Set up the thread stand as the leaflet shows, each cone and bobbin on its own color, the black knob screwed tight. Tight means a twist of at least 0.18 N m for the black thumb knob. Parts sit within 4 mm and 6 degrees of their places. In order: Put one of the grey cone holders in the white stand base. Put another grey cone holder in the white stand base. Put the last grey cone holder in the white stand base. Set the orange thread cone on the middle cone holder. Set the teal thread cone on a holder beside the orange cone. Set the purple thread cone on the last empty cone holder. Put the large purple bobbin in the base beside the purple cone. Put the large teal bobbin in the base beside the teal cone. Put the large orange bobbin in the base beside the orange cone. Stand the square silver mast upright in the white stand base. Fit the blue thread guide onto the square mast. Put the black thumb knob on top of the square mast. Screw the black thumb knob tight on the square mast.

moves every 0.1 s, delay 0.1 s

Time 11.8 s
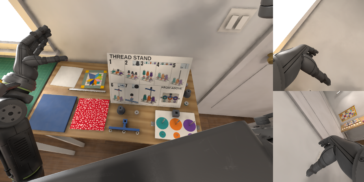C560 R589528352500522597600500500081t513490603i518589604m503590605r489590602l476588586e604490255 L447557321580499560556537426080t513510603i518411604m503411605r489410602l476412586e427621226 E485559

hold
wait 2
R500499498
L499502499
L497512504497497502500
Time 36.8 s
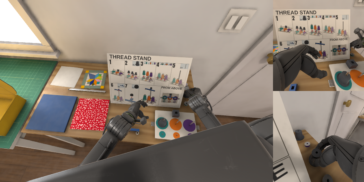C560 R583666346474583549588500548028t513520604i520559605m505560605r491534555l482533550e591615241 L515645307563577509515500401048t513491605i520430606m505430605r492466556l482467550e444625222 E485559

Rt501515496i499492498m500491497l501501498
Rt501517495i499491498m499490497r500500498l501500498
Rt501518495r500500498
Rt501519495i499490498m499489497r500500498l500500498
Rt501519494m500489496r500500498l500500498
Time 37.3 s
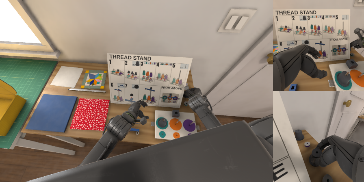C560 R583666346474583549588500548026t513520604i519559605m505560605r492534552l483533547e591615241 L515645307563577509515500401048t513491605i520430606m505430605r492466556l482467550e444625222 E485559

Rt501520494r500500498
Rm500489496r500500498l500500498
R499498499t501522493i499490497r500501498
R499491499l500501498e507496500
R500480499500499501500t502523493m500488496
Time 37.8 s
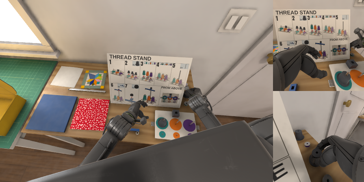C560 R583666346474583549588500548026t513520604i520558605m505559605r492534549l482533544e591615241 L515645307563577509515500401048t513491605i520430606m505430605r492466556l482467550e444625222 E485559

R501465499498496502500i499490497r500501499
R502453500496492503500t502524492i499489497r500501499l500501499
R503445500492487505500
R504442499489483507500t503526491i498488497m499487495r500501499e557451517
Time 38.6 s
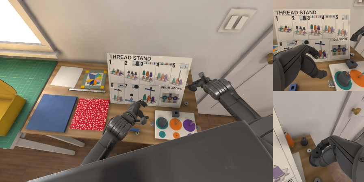C560 R585642346458586530576515564026t513521604i519558605m505559605r492536547l482535543e613596247 L515645307563577509515500401048t513491605i520430606m505430605r492466556l482467550e443625222 E485559

R504448492487477509500
R505451487489476508500
R506455478491476508500
R507462470494475507500
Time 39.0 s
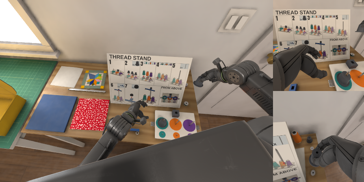C560 R586625342445584504555532577026t513521604i519558605m505559605r492536547l482535543e624579250 L515645306563577509515500401048t513491605i520430606m505430605r492466556l482467550e443625221 E485559

R503474461498475506500
R498487455503475504500
R489499454507476503500
R481509454510476503500
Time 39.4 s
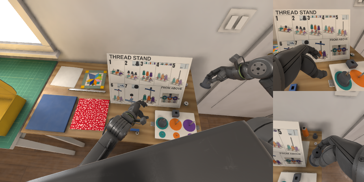C560 R587618333442580489534537586026t513521604i519558605m505559605r492536547l482535543e623579244 L515645306563577509515500401048t513491605i520430606m505430605r492466556l482467550e443625221 E485559

R473516457512476503500
R468520459513476503500e475524460
R464523462513477502500e473524463
R461525463513477502500t501525491
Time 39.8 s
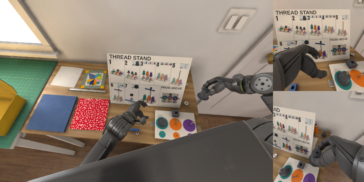C560 R581621319443581483510527596026t513521604i519558605m505559605r492536547l482535543e618584231 L515645307563577509515500401048t513491605i520430606m505430605r492466556l482467550e443625222 E485559

R460527464514477502500
R459529465514477502500 L499500499
R460531466513477503500
R463533468512478502500
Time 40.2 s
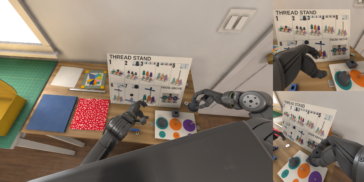C560 R568631307446582481483512598026t512521604i519558605m505559605r492536547l482535543e609591219 L515645307563577509515500401048t513491605i520430606m505430605r492466556l482467550e443625222 E485559

R470532474509481502500
R478528481507486501500
R486520488504491501500
R493513493
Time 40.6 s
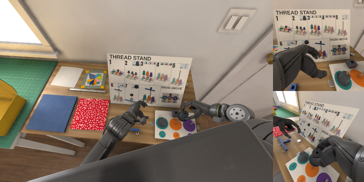C560 R559640300448583479465501594026t512521604i519558605m505559605r492536547l482535543e606593216 L515645307563577509515500401048t513491605i520430606m505430605r492466556l482467550e443625222 E485559

R496506496501497500500
hold
hold
hold
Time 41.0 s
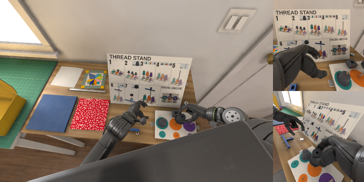C560 R558643298449583479462500592026t512521604i519558605m505559605r492536547l482535543e605593216 L515645307563577509515500401048t513491605i520430606m505430605r492466556l482467550e443625222 E485559

R499500500
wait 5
R499500500
hold
hold
hold
hold
R499501499
R498503499500500499500
R498505499
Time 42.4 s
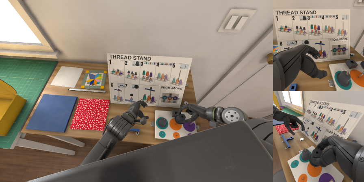C560 R558643298449583478462500592026t512521604i519558605m505559605r492536547l482535543e605593216 L515645307563577509515500401048t513491605i520430606m505430605r492466556l482467550e443625222 E485559

R498506499
R499506499
R499506499
R499506499
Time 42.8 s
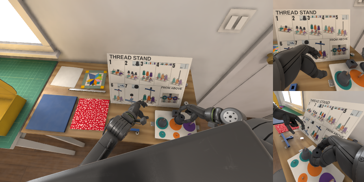C560 R558645298449584478462501592026t512521604i519558605m505559605r492536547l482535543e605594216 L515645307563577509515500401048t513491605i520430606m505430605r492466556l482467550e443625222 E485559

R499506499
hold
hold
hold
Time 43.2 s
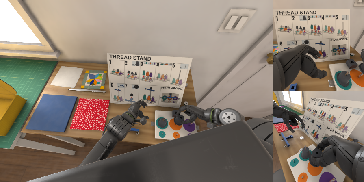C560 R558647298450584478462501592026t512521604i519558605m505559605r492536547l482535543e604595216 L515645307563577509515500401048t513491605i520430606m505430605r492466556l482467550e443625222 E485559

hold
R499512500
R499524500
R499535500
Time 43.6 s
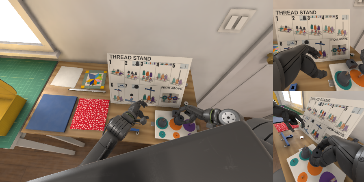C560 R558648298450584478462501592026t512521604i519558605m505559605r492536547l482535543e604595216 L515645307563577509515500401048t513491605i520430606m505430605r492466556l482467550e443625222 E485559

R499538500t503525491i499487496
R499533500
R499526500t502520494i499491497m500490497
R499516499t501507498i499497499m500497499
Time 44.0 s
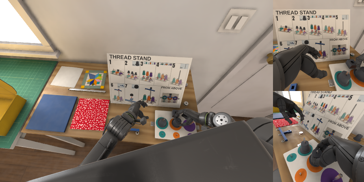C560 R558660298449583478461501592026t512520604i520557605m505559605r492536547l482535543e601599219 L515645307563577509515500401048t513491605i520430606m505430605r492466556l482467550e443625222 E485559

Rt500499500i500501500m500501500
R499503499t500499500i500501500m500501500
Rt500499500i500502500m500502500
Rt500499500i500503500m500502500
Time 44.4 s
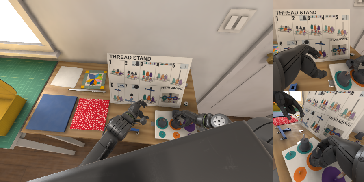C560 R558662298450584478462501592030t512518604i519559605m505561605r492536547l482535543e601600219 L515645307563577509515500401048t513491605i520430606m505430605r492466556l482467550e443625222 E485559

Rt500494500i500506500m500506500r500499501l500500501
Rt500490500i500508500m500511500r500498503l501498502
Rt501493500m500513500r500498505l500499503
Rm500513500r500499503l501498504
Rm500512500r500500502l500499505
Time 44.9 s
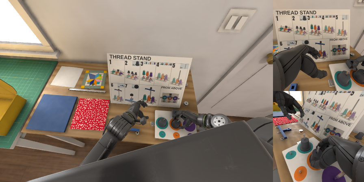C560 R558662298450584479462500592046t512510604i519567605m505568605r492534551l482533545e601600219 L515645307563577509515500401048t513491605i520430606m505430605r492466556l482467550e443625222 E485559

Rr500500502
Ri501501500m500508500l500500502
Rr500500502l500500501
Rr500500502
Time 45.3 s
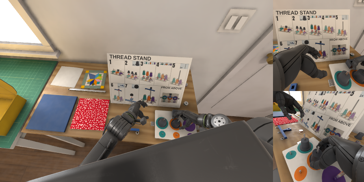C560 R558662298450584479461500592048t513509604i520569605m506571604r492534553l482532549e600600219 L515645307563577509515500401048t513491605i520430606m505430605r492466556l482467550e443625222 E485559

Rt500501500
Rm498507501r500500502
Rm498506501
hold
R500499502
R506490504
R513478508500502500500t500499500i500501500m498506501
R520466516501506500500
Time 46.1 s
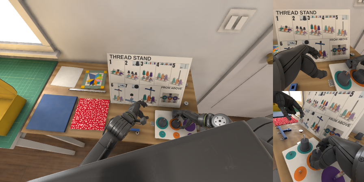C560 R559661299450584479462500592049t513510604i520569605m505574605r492534555l482532549e601600219 L515645307563577509515500401048t513491605i520430606m505430605r492466556l482467550e444625222 E485559

R525458524503510500500m499500500
R526456533504516501500m501494499
R527457540506520501500m501493499
R527462546506524501500
